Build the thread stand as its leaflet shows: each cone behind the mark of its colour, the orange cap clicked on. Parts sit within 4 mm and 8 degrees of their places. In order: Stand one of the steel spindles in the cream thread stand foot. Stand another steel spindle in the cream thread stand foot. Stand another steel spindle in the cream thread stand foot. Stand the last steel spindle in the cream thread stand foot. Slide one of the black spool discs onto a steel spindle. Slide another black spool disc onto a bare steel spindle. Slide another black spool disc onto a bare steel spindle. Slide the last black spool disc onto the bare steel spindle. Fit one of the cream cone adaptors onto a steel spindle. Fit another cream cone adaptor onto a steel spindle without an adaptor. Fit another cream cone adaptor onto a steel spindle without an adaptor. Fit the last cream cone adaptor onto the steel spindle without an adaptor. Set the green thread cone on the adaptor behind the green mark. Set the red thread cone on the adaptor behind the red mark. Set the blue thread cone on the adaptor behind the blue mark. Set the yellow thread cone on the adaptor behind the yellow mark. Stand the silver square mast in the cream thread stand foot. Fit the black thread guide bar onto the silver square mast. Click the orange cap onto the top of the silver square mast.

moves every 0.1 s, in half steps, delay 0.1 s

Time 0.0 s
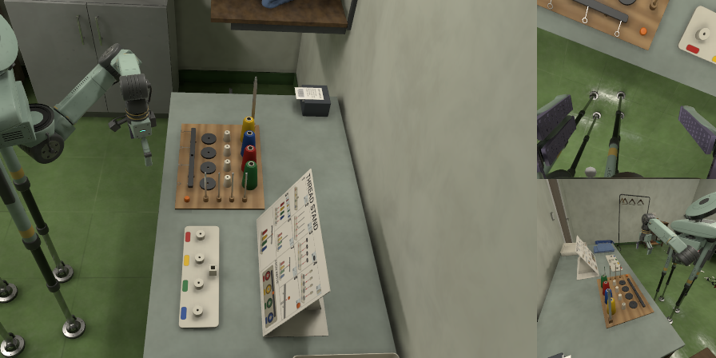C549 R423784522500600500540500409120e392759599

hold
R500494500
R500480500e500482500
R500464500e500464500
R500454500e500454500
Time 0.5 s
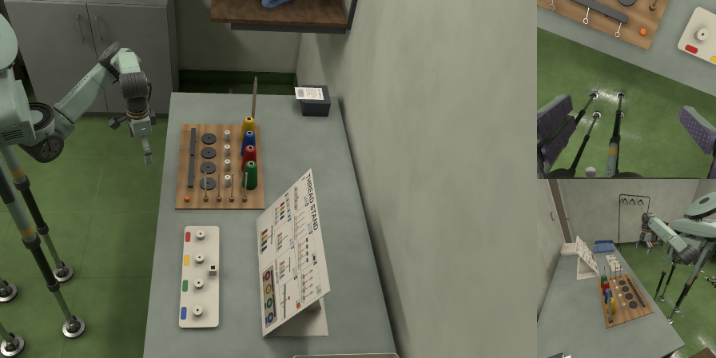C549 R424780523500600500540500409120e392756599

R500458500e500458500
R500468500e500464502
hold
R500498500
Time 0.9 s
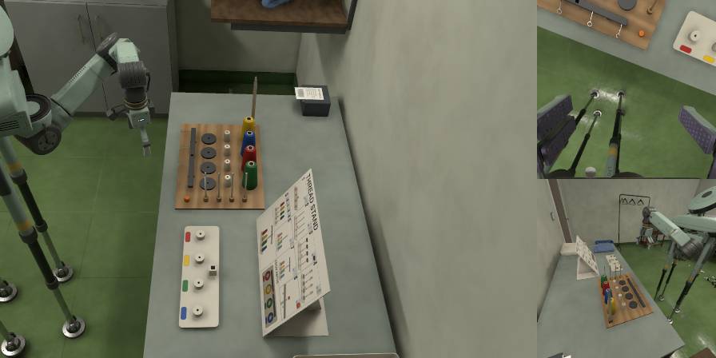C549 R423774522500600500540500409120e392749599

hold
hold
hold
B501499500
B504495500
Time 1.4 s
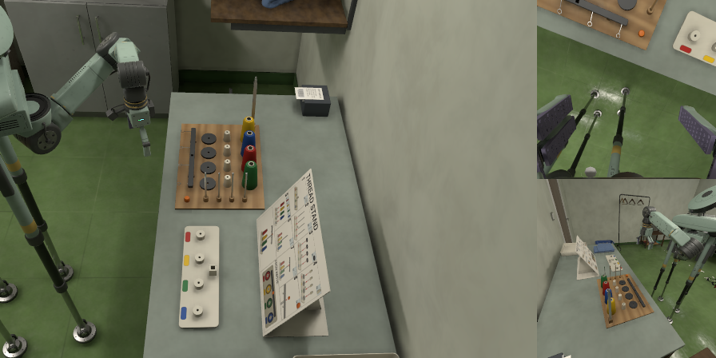C549 R423774522500600500540500409120e392749599

B511487500
B519478500
B526470500
B530465500
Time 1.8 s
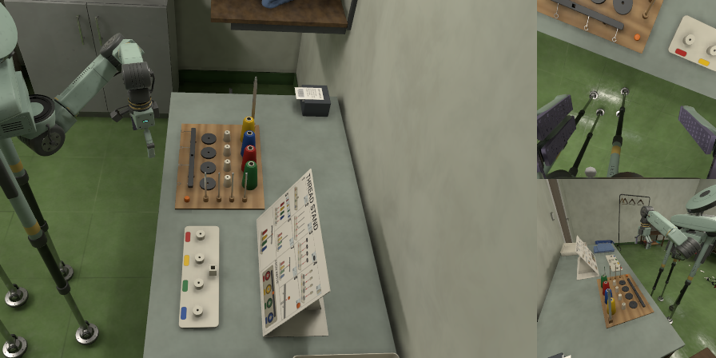C549 R431774519500600500540500409120e402749595

B532462500
B532462500
B530464500
B526469500
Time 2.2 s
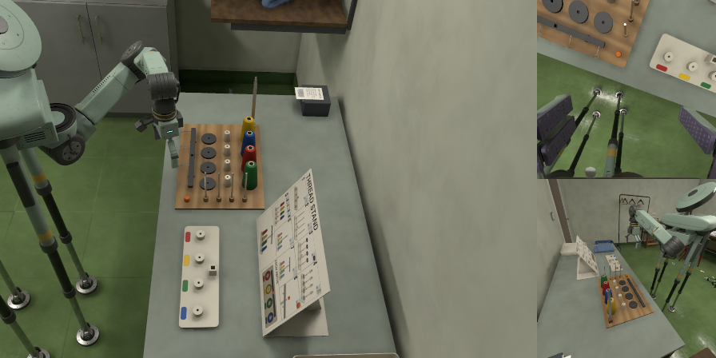C549 R450774510500600500540500409120e420749586

B521476500
B514484500
hold
hold
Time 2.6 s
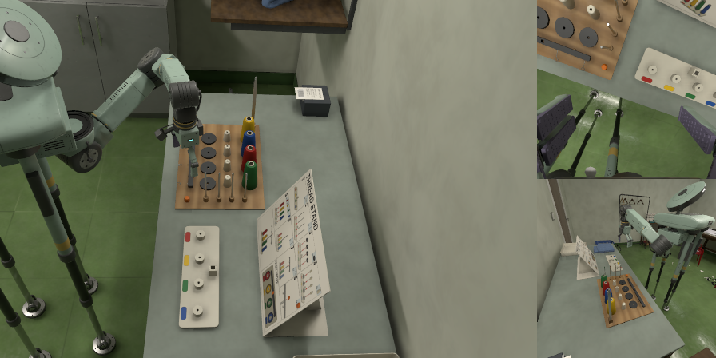C549 R461774505500600500540500409120e430749581

hold
hold
hold
hold
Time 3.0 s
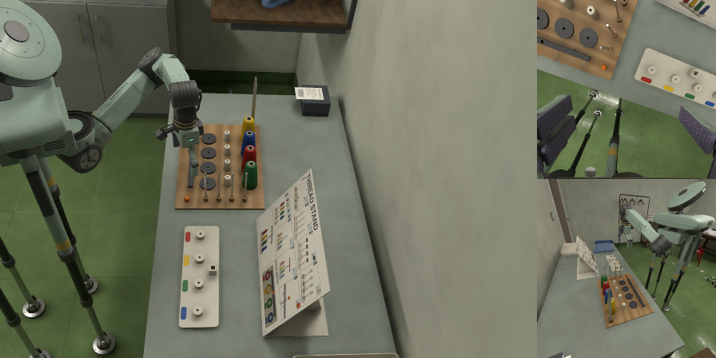C549 R460774505500600500540500409120e429749582

hold
R503516512501506494460
R507534523504512485460
R508550537506520477460e471530543
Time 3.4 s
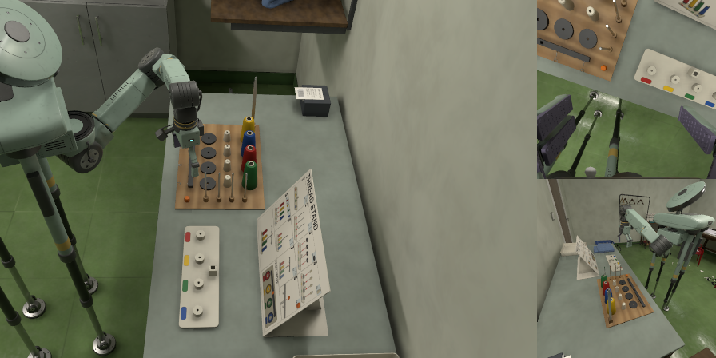C549 R461776506503600501538499407118e428751584

R509558545505524473460e448522554
R509564549507526471460e442532559
R511564549507524471460e436530555
R511562545507524471460e429528552
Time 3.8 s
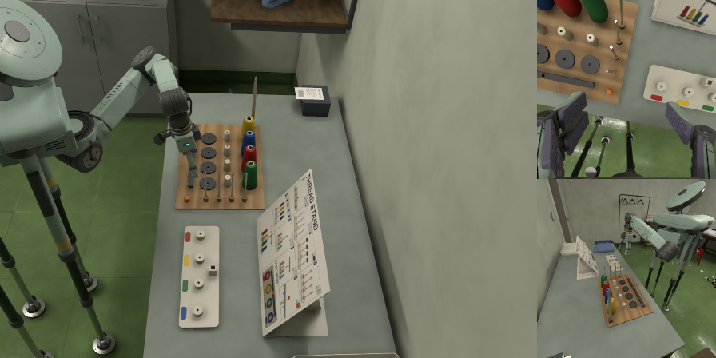C549 R463788515523597503521498402086e417758596

R509556543507522475460e437536547
R506544534506516479460
R504530522503510488500
R503514510501506494500
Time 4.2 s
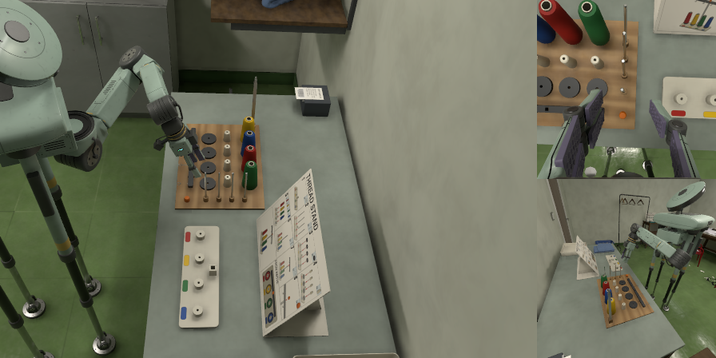C549 R464799523539592503508500400049e407765603

hold
hold
R500500500
R500502500500500500490
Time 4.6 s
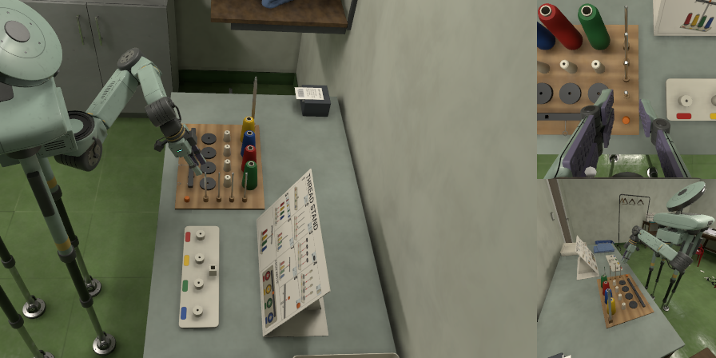C549 R465800524540591502506500400032e406766604

R506516501
R514532500
R520548502
R525558503
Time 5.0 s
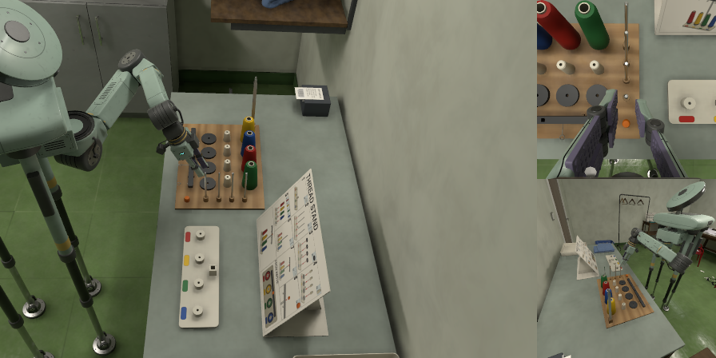C549 R467806524540591502506500400022e407769604

R522554502
R518542500
R512528501
R508518501
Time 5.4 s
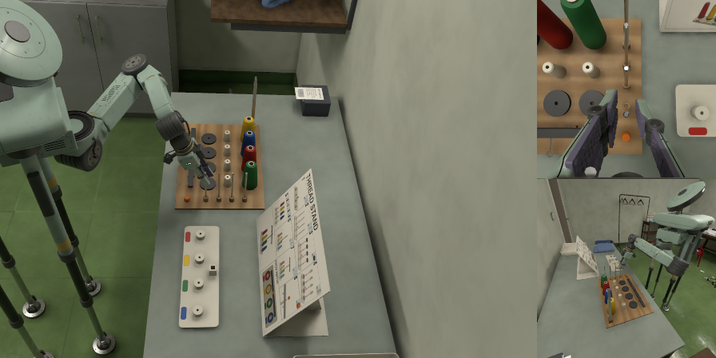C549 R472816525540592502506500400022e409773604

hold
hold
hold
R500500500500500500478
hold
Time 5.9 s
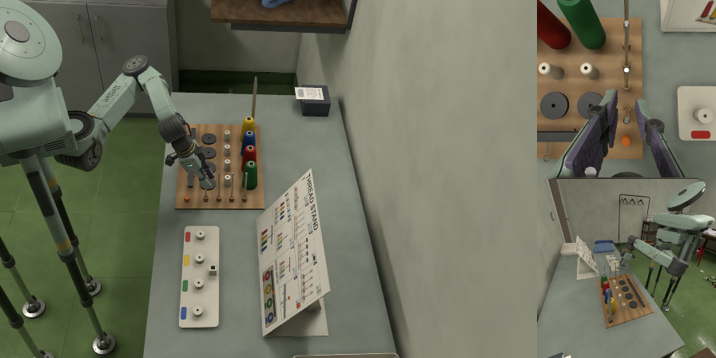C549 R472816525540591502506500400022e409773604

hold
hold
hold
hold
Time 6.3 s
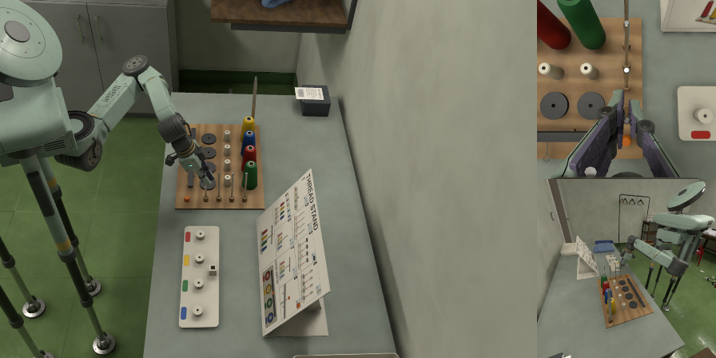C549 R472817525540591502506500400005e409773604

hold
hold
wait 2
R500482500
R500466498
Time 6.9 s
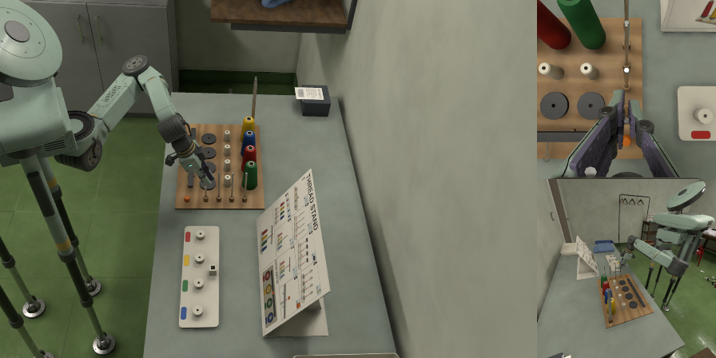C549 R472816525540591502506500400004e409773604

R501454490
R502454478
R503470449
R503488419
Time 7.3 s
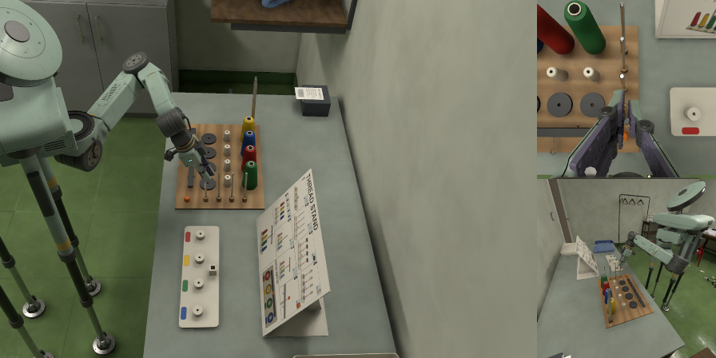C549 R472807522541591502506500400004e413766601

R503500399
R504500393e590466422
R504500387
R504502385
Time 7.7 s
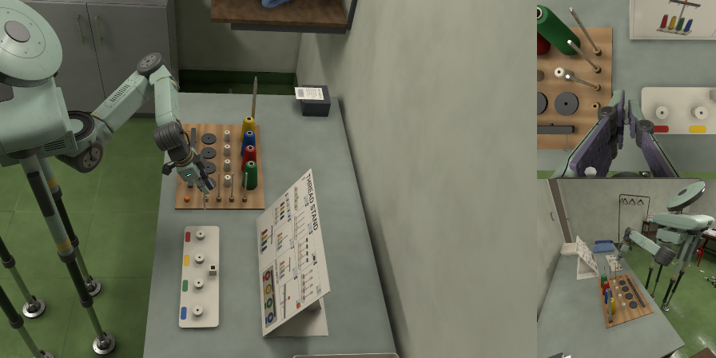C549 R473807501540592503506500400004e432758584

R504502387
R504500389e566482400
R504500387e573514392
R504502387e567520390
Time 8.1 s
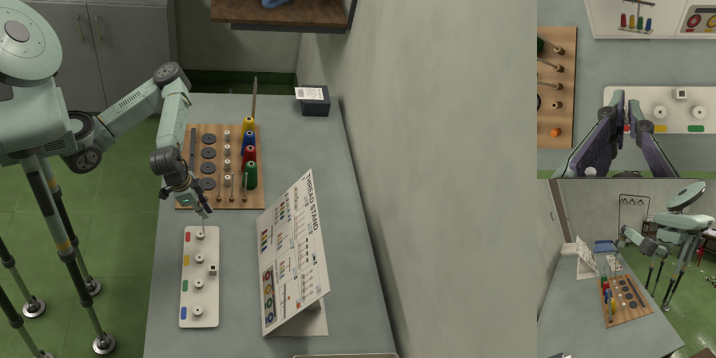C549 R474807477540592503506501400004e447755562

R504502389e549504392
R504500387e536494387
R504500387
R504500387
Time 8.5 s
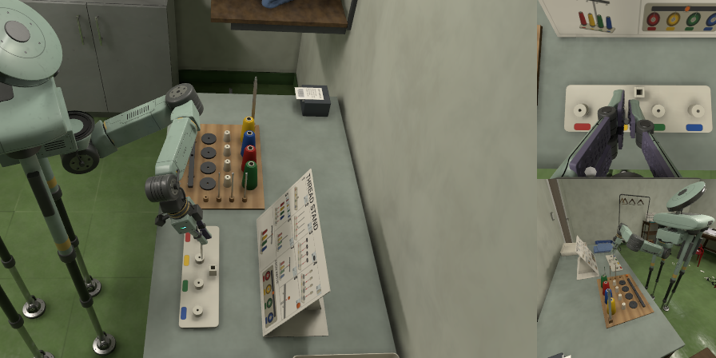C549 R474807453540592503506501400004e456755538

R504500389
R504500391
R504502403
R503502419
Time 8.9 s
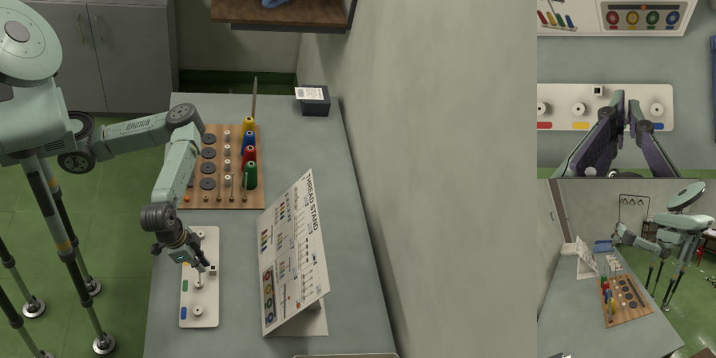C549 R475808430540592503506501400004e457755516

R504500445
R504500463
R502500484
hold
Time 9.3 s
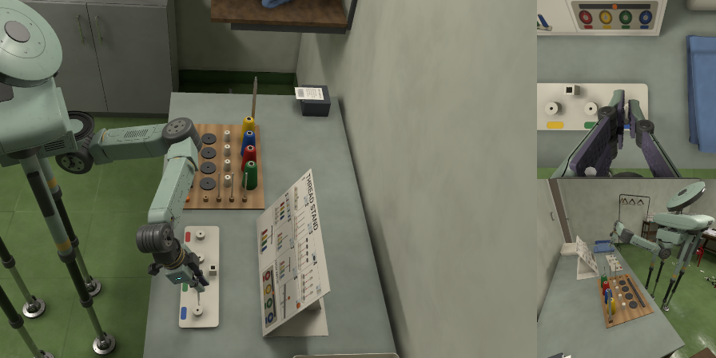C549 R475808419540592503506500400004e456756508

hold
hold
R496508498
R494516497
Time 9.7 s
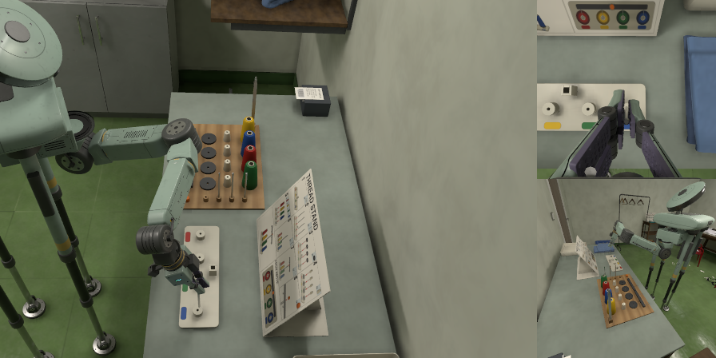C549 R475808419540591502506500400004e456756508

R494518497
R498514498
R500512500
R500512500
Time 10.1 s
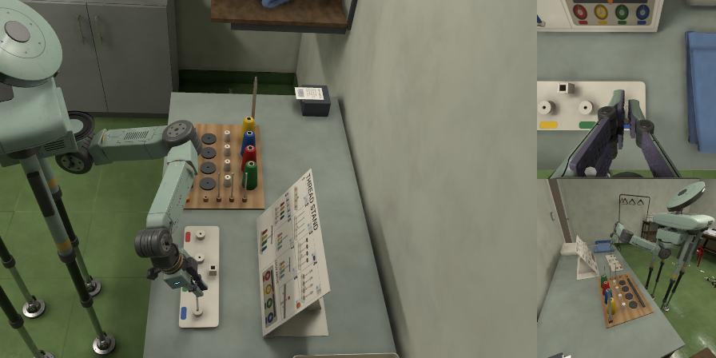C549 R475811419540591502506500400004e457757507

R500516500
R500520500
R500518500
R500514500
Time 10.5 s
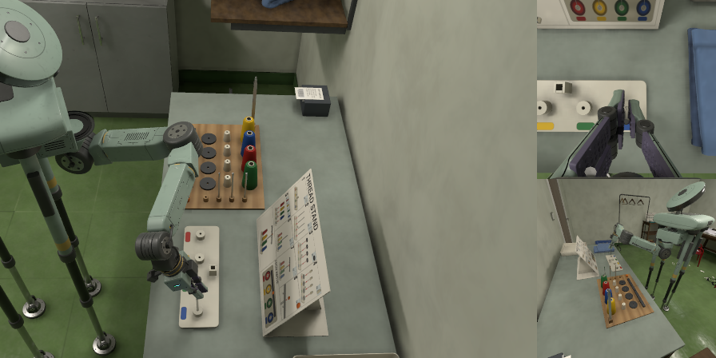C549 R474815419540591502506500400004e457759507

R500510500
R500504500
hold
hold
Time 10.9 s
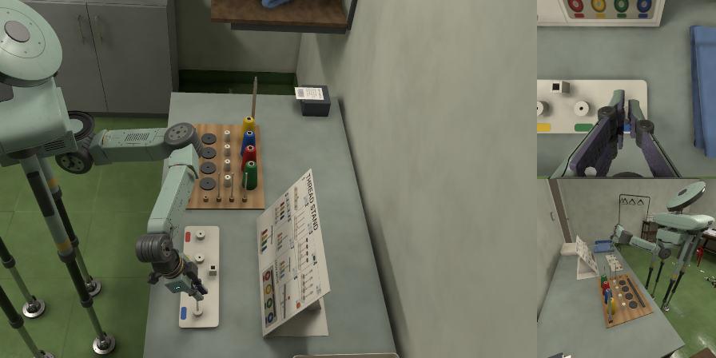C549 R474816419541591502506500400004e457759507

R500502500500500500516
hold
hold
hold
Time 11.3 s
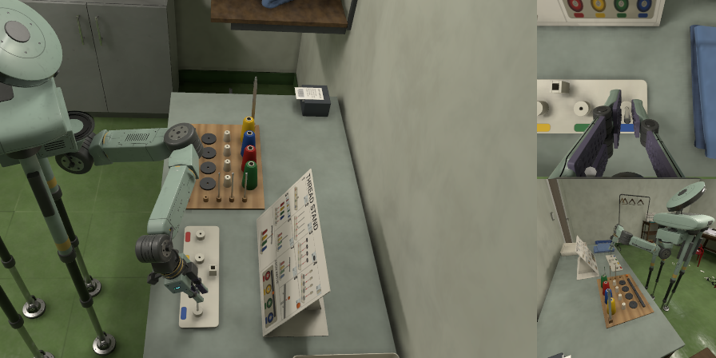C549 R474817419541591502506500400021e458760507

hold
hold
hold
hold
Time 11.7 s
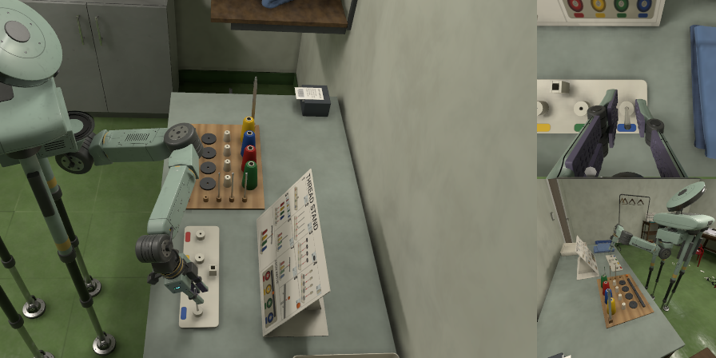C549 R474816419541591502506500400022e458760507

hold
R492480501500500500510
R484458500
R476434503e490474499
R473426511
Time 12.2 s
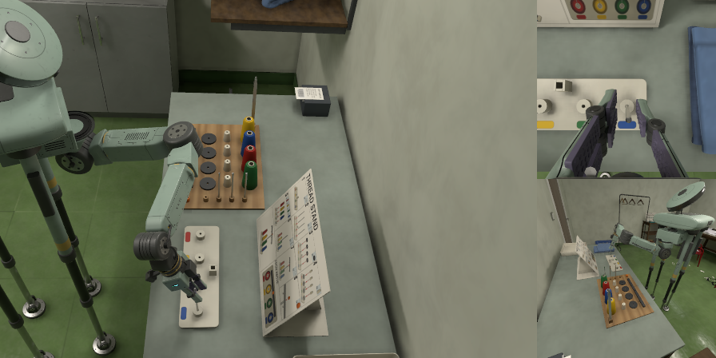C549 R472811419541591502506500400030e456756507

R480440538
R491464567
R502486594
R508496612
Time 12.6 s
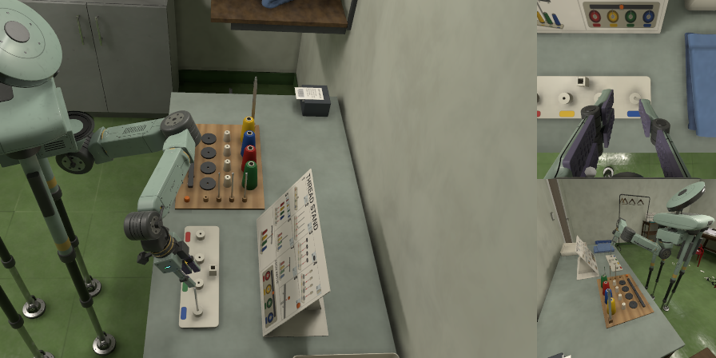C549 R469800428541591502505500400032e455751519

R509500620
R509502616e490510614
R509504618e484516616
R509504620e475518617
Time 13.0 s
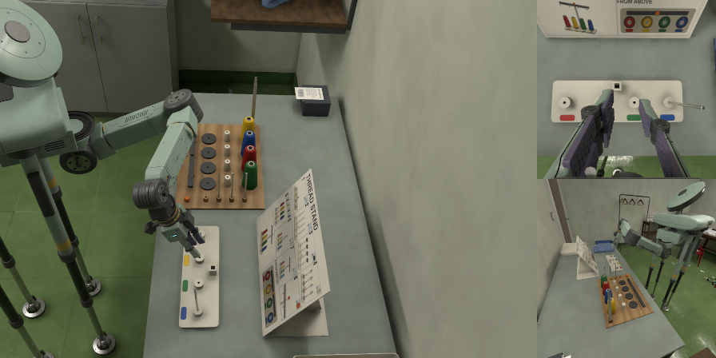C549 R471800452541591501505499400032e453753544

R509502618e466520612
R507502620
R509502620
R509502620
